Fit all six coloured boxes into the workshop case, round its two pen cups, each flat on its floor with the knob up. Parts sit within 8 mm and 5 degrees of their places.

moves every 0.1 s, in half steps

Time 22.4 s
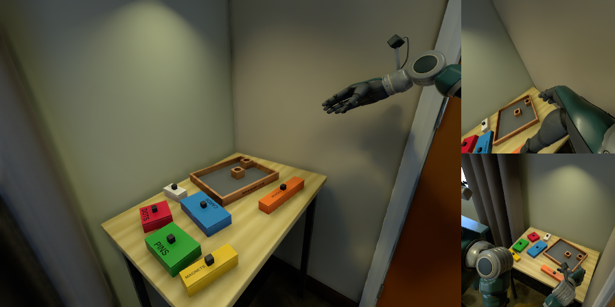C523 R581534415417556497500506600096t515488623i521606624m504606625r487607622l472604602e653539321

R499500498
Rm500498500
Ri498500500m500481499r500489501l500498501
Ri496500500m500456485r500458494l502476507
Ri495500500m502445462r502437467l506446496
Rm502458456r503449447l507439468
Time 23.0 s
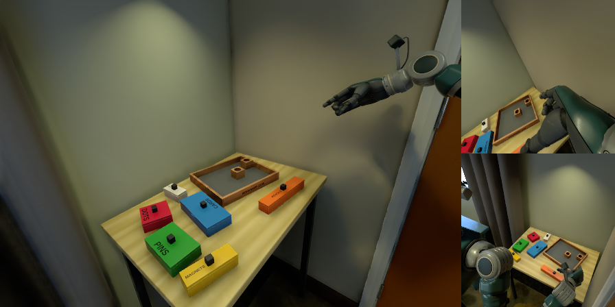C523 R582534415417556497500506600076t515488623i517605624m505553600r488551603l476563606e653539321

Ri498500500m502482468r502476456l505460455
Rr501496479l501489465
Rm500499494l500501483
Rm500500496r500500498l500501494
R497504499r500501496l501500496
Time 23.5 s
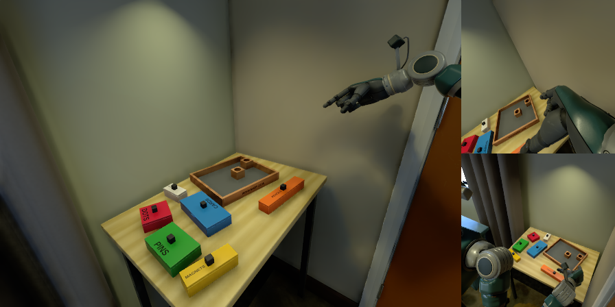C523 R582534415417556497500506600072t515488623i516605624m506544575r490540570l478539561e653539321

R497514499e499514503
R497528499r500500498e501530504
R499542498r500500499e501542502
R499552498e499546498
R498554497e498546497
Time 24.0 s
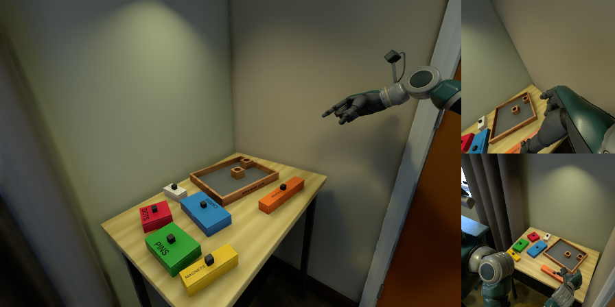C523 R582544415417556497500506600072t515488623i516605624m506544575r490540567l479539559e652547321

R496548498e500544500
R497542499e502542503
R499542498e502542503
R499544498e501544502
R499542498e499544503
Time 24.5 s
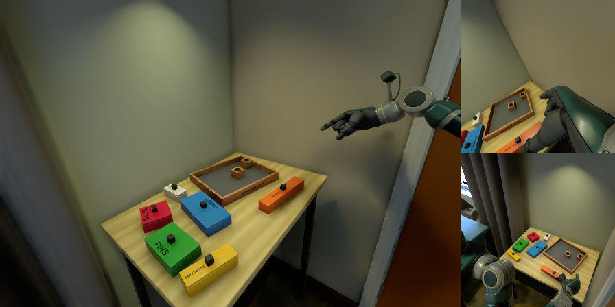C523 R582556415417556497500506600072t515488623i516605624m506544575r490540566l479539559e652558320

R497542499e499544503
R497542499e499544503
R499542498e501544502
R499538498e503542505
R499526498e506536508
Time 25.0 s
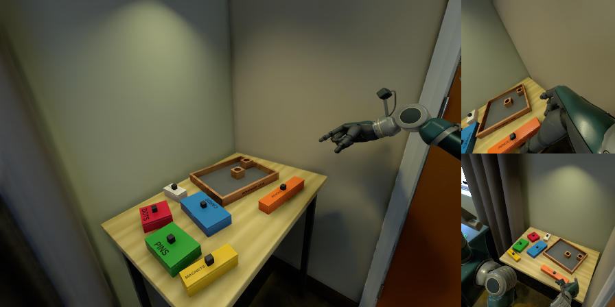C523 R581566415417556497500506600072t515488623i516605624m506544575r490540566l479539559e652569321

hold
hold
hold
hold
hold
R483500492502498499500t500503501i500497501
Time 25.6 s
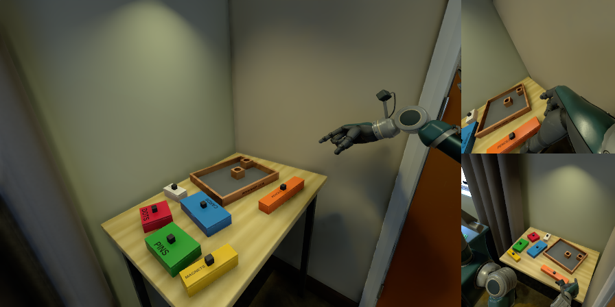C523 R582567415417556497500506600072t515488623i516605624m506544575r490540566l479539559e653571321

R464500483502494496500t500509501i500492501
R439498471504490492500t500511501i500489501
R421498462506486488500t500511500i500488500
R406498455508484487500t500512500i500487500
R401498452508482487500t500513500i500487500
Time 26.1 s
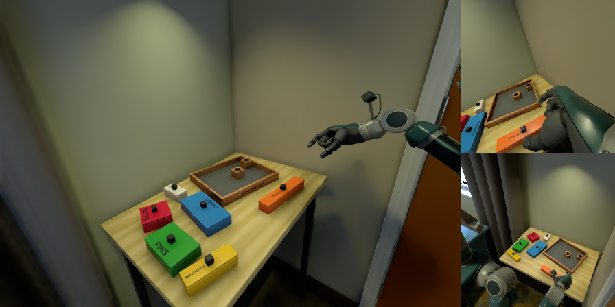C523 R566567408422562492491502600050t515502624i516590625m506544575r490540566l479539559e649575326

R397498449508482487500t500514500i500487500
R397498449508482487500t500505500i500495500
R398496451509482489500t501515499i501486499m500500497r500500498l500500499
R398496451509482489500t500501500i500498500m500499500r500500499l500500501
R398498451508482487500t499502500i499500500l500500501
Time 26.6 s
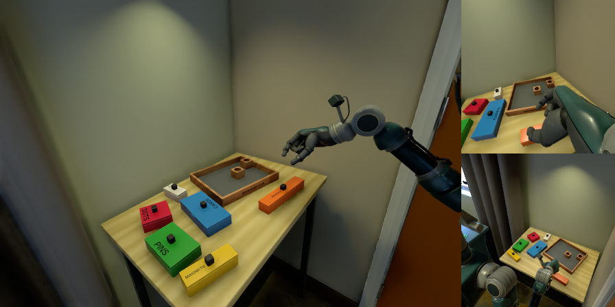C523 R540567396431571486476496597024t516520624i516572625m506544573r490540565l479539559e635582338

R398498451508480487500t499497500m500500501r500500501
R398498451508480487500
R397498449508482487500
R399498448508482487500
R399498448508482487500
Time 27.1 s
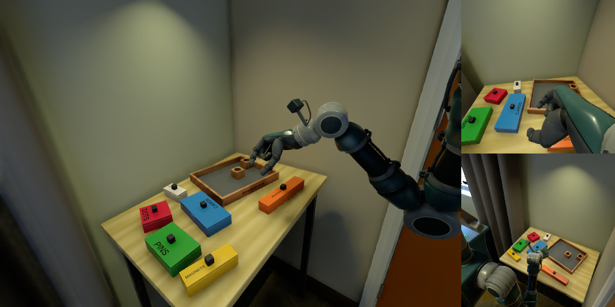C523 R514567383443580481460493591029t515517624i515577625m506544574r490540566l479539560e611586350

R399498448508482487500
R398496447508482487500e402486538
R399500448508482487500e412478546
R400510450508482487500e421470552
R403528450506482488500e432472539
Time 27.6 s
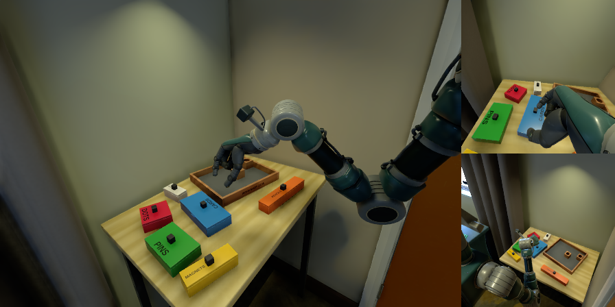C523 R488568371456587479445493583029t515517624i515577625m506544574r490540566l479539560e587581360

R408544451508482490500e442472532
R411558452506484491500e450474527
R415564454506484491500e451466534
R417570457506484491500e447460536
R422568461506486491500e445468516
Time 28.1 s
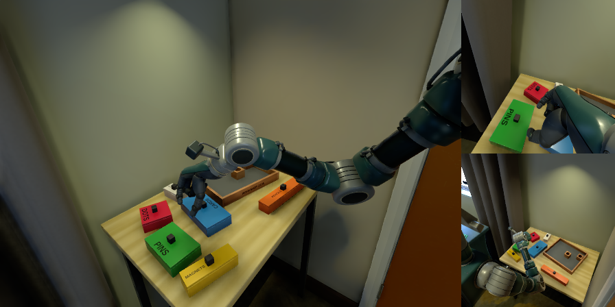C523 R466582360468593479433494574029t515517624i515577625m506544574r490540566l479539560e573573369

R438554467504490492500e451482492
R456538472502492496500
R477520484
R493506493500498500500
hold
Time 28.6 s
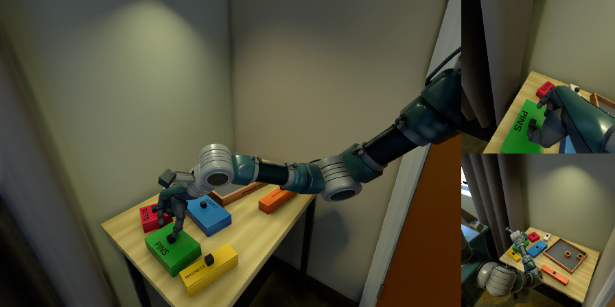C523 R456591355474594480429495570029t515517624i515577625m506544574r490540566l479539560e565571367

hold
hold
hold
R501500497
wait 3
R504500499 B501502500
R508498502 B501503500
R511500505 B502506500
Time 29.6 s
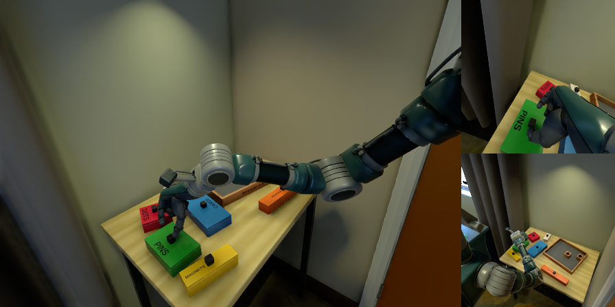C523 R456591355473594480429495570029t515517624i515577625m506544574r490540566l479539560e565571367

R512498504 B503507500
R516500506 B504509500
R518500509 B504510500
R523500513 B505512500
R525498512 B505513500
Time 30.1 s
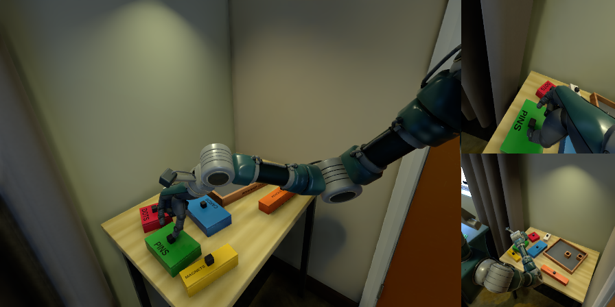C523 R456591355473594480428495570029t515517624i515577625m506544574r490540566l479539560e565572366

R526500513 B506514500
R526500516 B506515500
R529500517 B507515499
R529500517 B506516499
R530500516 B506516500
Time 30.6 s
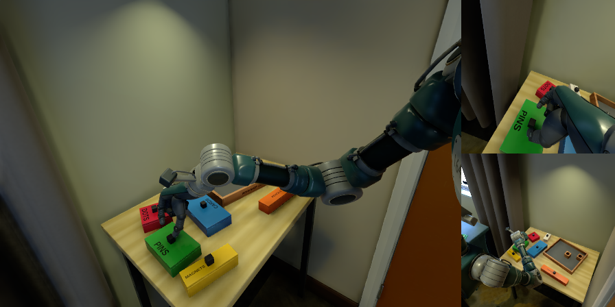C523 R456591356473594480429495570029t515517624i515577625m506544574r490540566l479539560e565573365

R530500516 B506516500
R529498514 B507515500
R529498517e528496520 B507515500
R527500515e528494520 B506515500
R525502515 B505514500
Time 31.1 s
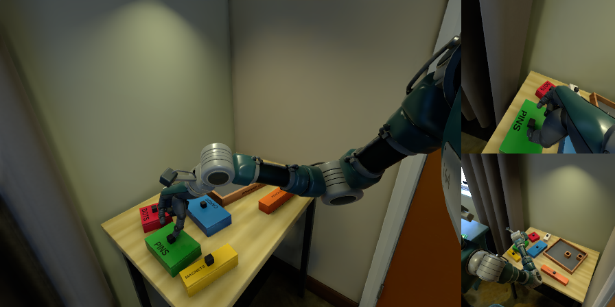C523 R456591356473594480429495570029t515517624i515577625m506544574r490540566l479539560e565572365

R522500511 B505513500
R521498510 B505511500
R518498509 B504510500
R515500507 B503508500
R513500505 B503507500
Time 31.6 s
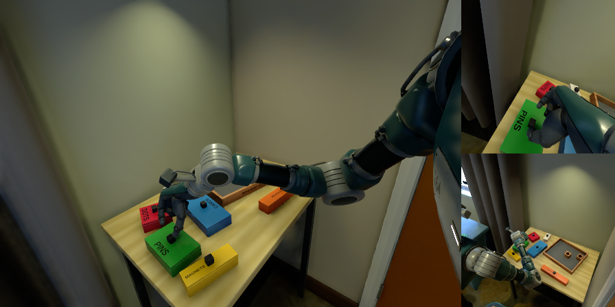C523 R456591356473594480429495570029t515517624i515577625m506544574r490540566l479539560e565572364

R509498503 B502505499
R506498501 B501503499
hold
hold
hold
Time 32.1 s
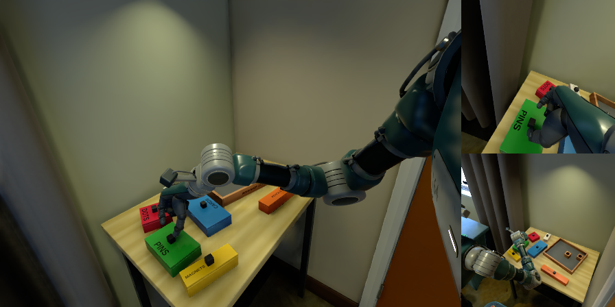C523 R457591356473594480429495570029t515517624i515577625m506544574r490540566l479539560e566572363

hold
hold
R501508497502500499500t500506500i500496500
R500516500
R499526498502500499500i500495500
R499528498t500504500i500496500
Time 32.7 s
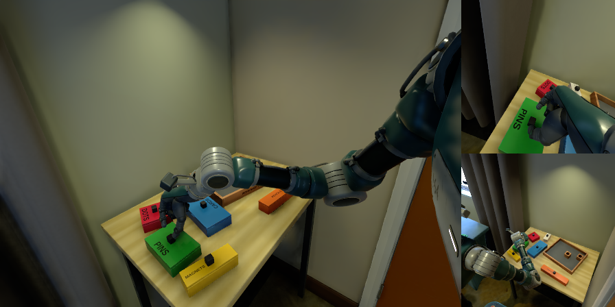C523 R456594356474595481429495570022t515522624i515573625m506544574r490540566l479539560e566572363

R501526497t500503500i500496500
R501520497t500503500i500496500
R501514497t500503500i500496500
R501508497t500503500i500496500
Rt500504500i500496500
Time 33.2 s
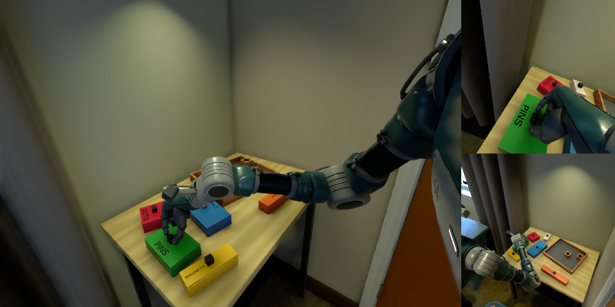C523 R456599356474595481429495570015t515526624i515568625m506544574r490540566l479539560e567574361

Rt500504500i500496500
Rt500504500i500496500
Rt500504500i500495500
Ri500495500
Rt500504500i500495500
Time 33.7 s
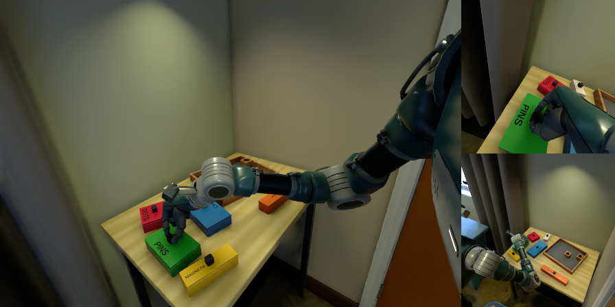C523 R457599356474595481429495570007t515531624i515562626m506544574r490540566l479539560e567574361

Rt500499500i500500499l501498499
hold
Ri500501500
Rl501499499
Ri500499500l501499500
Rl501499500
Rl501499500
Rl501499500
hold
Rl501499501
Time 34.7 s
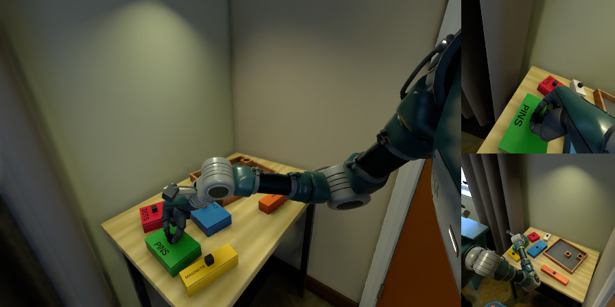C523 R457599356474595481429495570008t515530624i516562625m506544574r490540566l480535560e567574361

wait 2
R503484501
R506468505
R518446522502502499500
R530434540
R545432561500502500500
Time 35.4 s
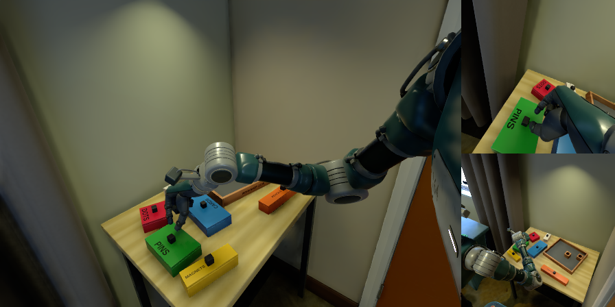C523 R460589360474595481429495571008t515530624i516561625m506544574r490540566l481535560e568571365

R555442574500504500500e550462551
R561464582e565460548
R562482583500504500500e572462538
R563496585500504500500e576464530
R563498585500506500500e576460526
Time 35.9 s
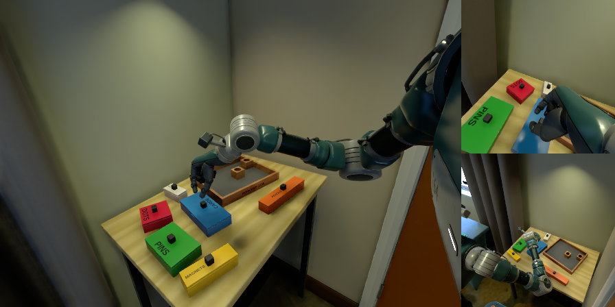C523 R475581381473595482432495573008t515530624i516561625m506544574r490540566l481535560e585561376

R563500588
R563500588500504500500
R565500587500504500500
R565500587500506500500
R565500587
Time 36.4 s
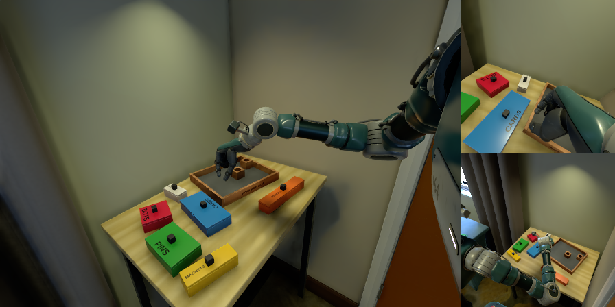C523 R492581404472595483435495576008t515530624i516561625m506544574r490540566l481535560e602550380

R563500585502504499500
R563498585502506499500
R562498586500506500500
R563498588500506500500
R565500587
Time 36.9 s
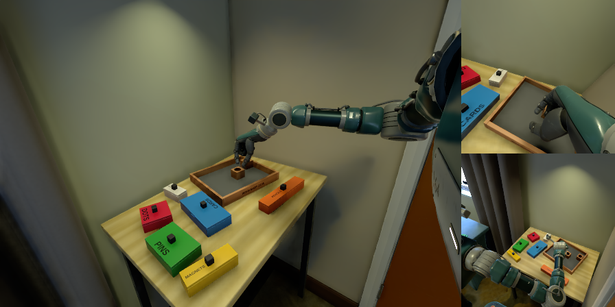C523 R508581427472595484438495578008t515530624i516561625m506544574r490540566l481535560e613538382

R565500587500504500500
R562500583500504500500
R555508576500504500500
R546516563503504501500
R530520540
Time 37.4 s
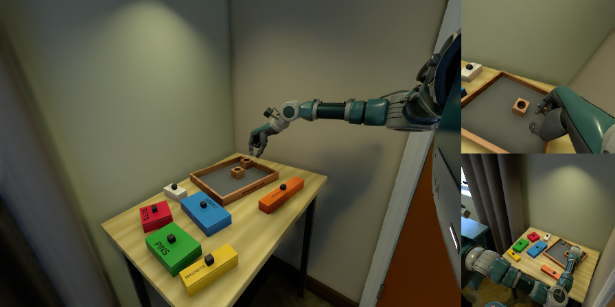C523 R523583448471594485441495580008t515530624i516561625m506544574r490540566l481535560e616534383

R517516518502502499500
R505510504
hold
hold
hold
hold
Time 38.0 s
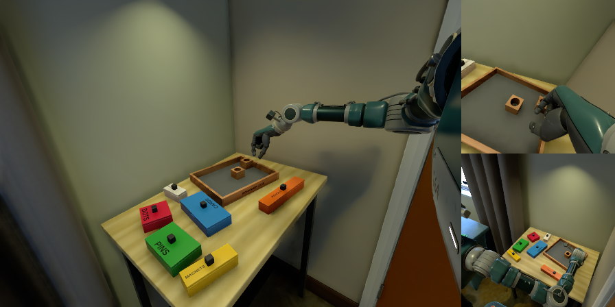C523 R525585450471595486441495581008t515530624i516561625m506544574r490540566l481535560e615535383

hold
R501496497
hold
hold
R499496496
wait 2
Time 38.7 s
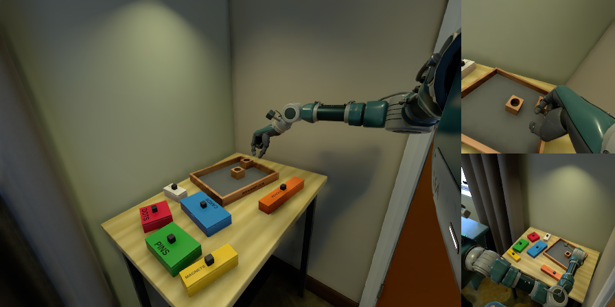C523 R525585450471595486441494581008t515530624i516561625m506544574r490540566l481535560e615535383

R493498486503494501500t500495500i499507500l499503500
R484498473504488499500t500492500i499510500
R470498453509480499500l499502501
R460500438512472499500l500501500
R451498425514466500500l500501500
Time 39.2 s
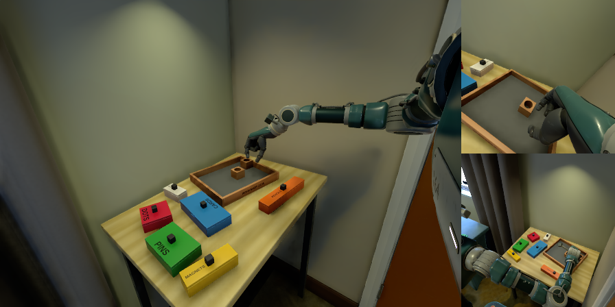C523 R518585441474596488429490570020t515522624i515571625m506544574r490540566l479538560e615535382

R448498421517464500500
R448498421517464500500l500501500
R447498420516462499500
R446496421516462499500
R446496421517462500500
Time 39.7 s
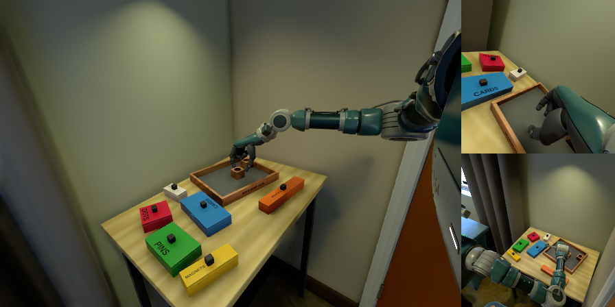C523 R504585422478597494410483541021t515522624i515571625m506544574r490540566l479539560e612539382

R448498421514464500500
R448498421516464499500
R448498421516464499500
R447498420517462500500
R447498420516462501500
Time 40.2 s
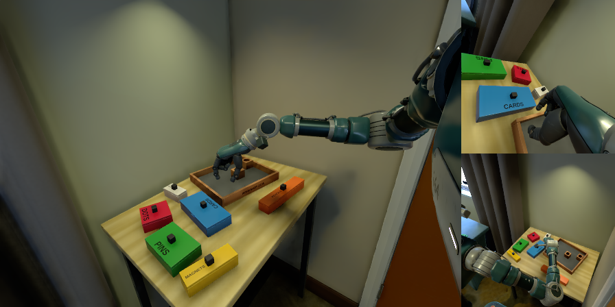C523 R491585403480598502402480507021t515522624i515571625m506544574r490540566l479539560e604546382

R448498421514464500500
R448498421516464499500
R448498421516464499500
R448500421516462499500
R448498421517462500500
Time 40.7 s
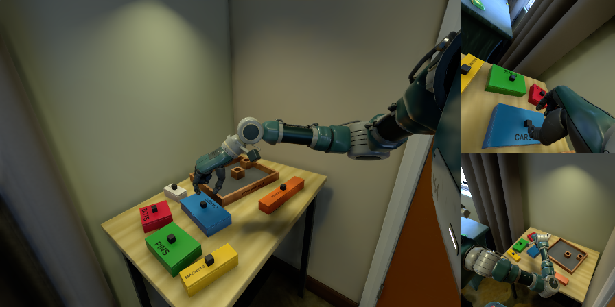C523 R477585384480598509405483473021t515522624i515571625m506544574r490540566l479539560e591552382

R448498421517464500500
R449500423516464499500
R449502423516464499500
R449508423514464500500
R452522424514464500500
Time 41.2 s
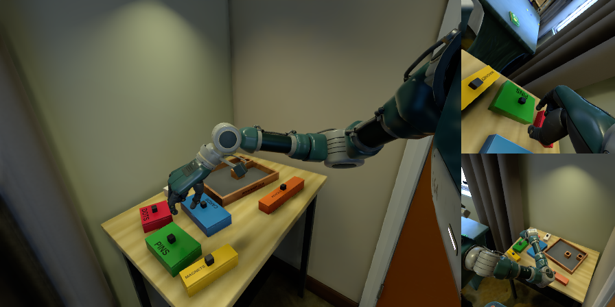C523 R463586365477596516419490442021t515522624i515571625m506544574r490540566l479539560e574556381

R455534431514468500500
R465536446512474499500
R477528463507482500500
R491516480
hold
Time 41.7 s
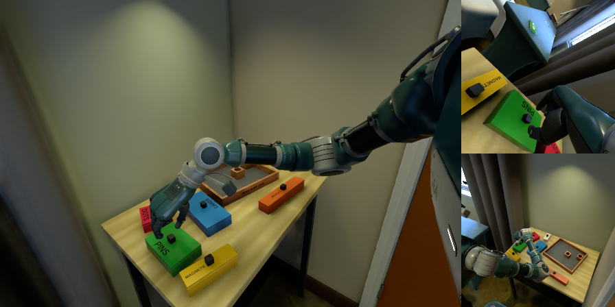C523 R456593355474595519430495429021t515522624i515571625m506544574r490540566l479539560e563559377

R501500497
hold
R499502498t500503500i500498500
R499508498t500505500i500496500
R499516498t500505500i500496500
R499522498t500505500i500495500
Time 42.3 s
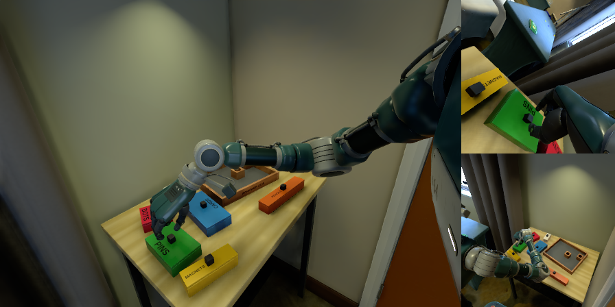C523 R456595355474595519430495429015t515526624i515569625m506544574r490540566l479539560e563560376

R499522498t500504500i500495500
R501516497t500504500i500495500
R501508497t500504500i500495500
Rt500504500i501495500
Rt500504500i501495500
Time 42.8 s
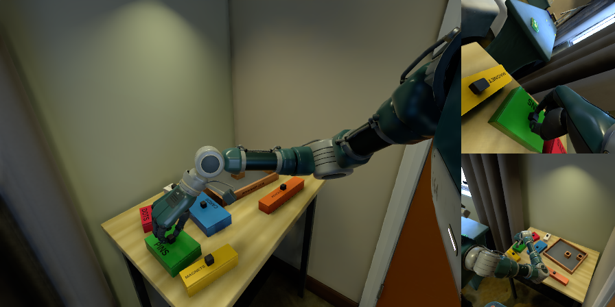C523 R456599355474595519430495429006t515532624i516562626m506544574r490540566l479539560e564561375

Rt500502500i501495500
Rt500503499i500496499r500500499l500500499
Rt501508497i501493497m500500498r500500497l500500498
Rt501512496i501490496m500500497l501500497
Rm500500497r500500497
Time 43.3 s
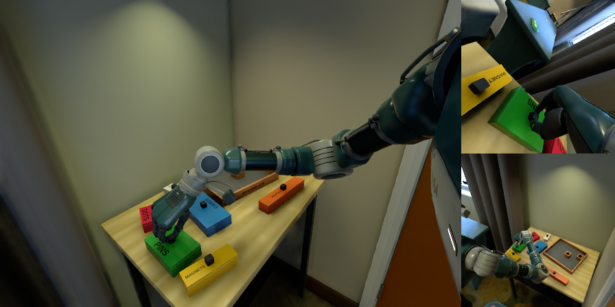C523 R456599355474595519430495429004t515533624i516560625m506544572r490540564l479539558e564561375

Ri502489497m500500497r500500497l501501497
Rt501511497l502499499
hold
Rl501499500
Ri501490496l501499501
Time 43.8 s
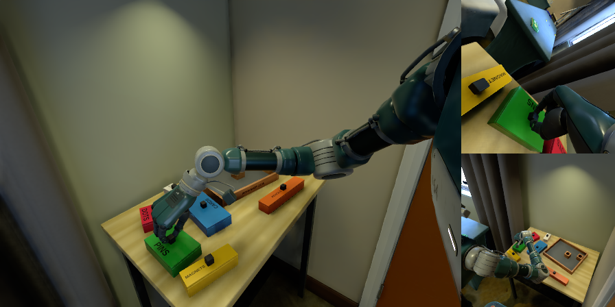C523 R456599355474595519430495429003t515533624i516559626m506544570r490540562l480538556e564561375

hold
hold
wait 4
R503484501
R506466505
R518442522
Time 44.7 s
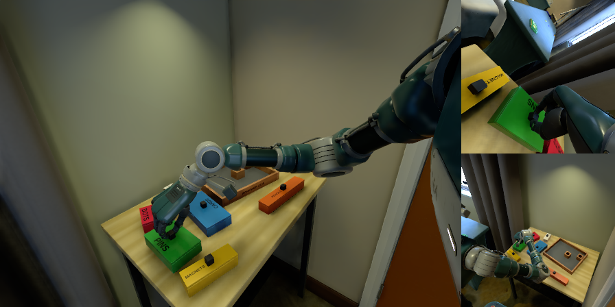C523 R457595356474595519430495429003t515533624i516559625m506544570r490540562l480537557e564560376

R533430541502502499500
R548430562502504499500
R555440574500504500500
R559462583500504500500
R562482586500504500500
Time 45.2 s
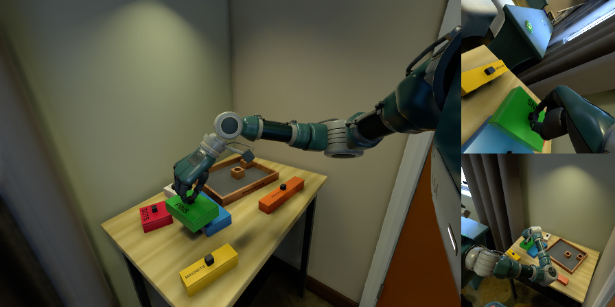C523 R470581374475595520428495431003t515533624i516559625m506544570r490540562l480537557e575550385

R565496587500504500500
R566500588500504500500
R564500589500506500500
R563498588
R563498588502504499500
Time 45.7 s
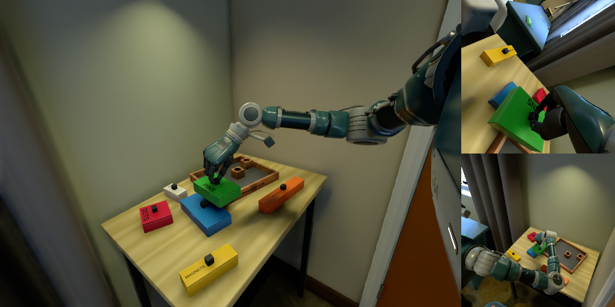C523 R486580397475595521425494434003t515533624i516559625m506544570r490540562l480537557e592543388

R565498587502504499500
R566500588500506500500
R564498589500506500500
R564498589
R563498588502504499500
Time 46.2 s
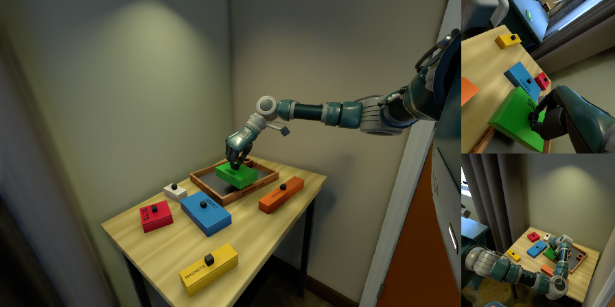C523 R503580421476595522423494437003t515533624i516559625m506544570r490540562l480537557e602537388

R565500587502506499500
R565498587500506500500
R563496588500504500500
R561498585502504499500e487492509
R553508573502504499500e482492510
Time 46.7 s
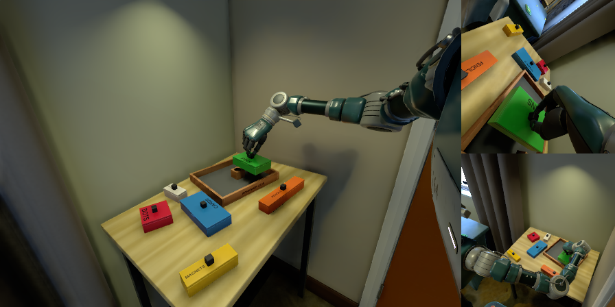C523 R520581443477595523420495440003t515533624i516559625m506544570r490540562l480537557e603534389

R543516555e478500508
R524520532
R511518512502502499500
R503508501
hold
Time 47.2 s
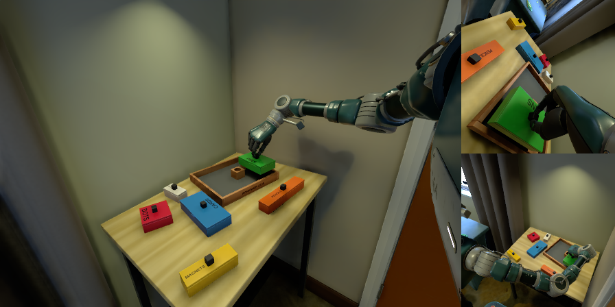C523 R524585449477595523419495441003t515533624i516559625m506544570r490540562l480537557e600535389

hold
R501498497
hold
R501504497500502500500
R503508498
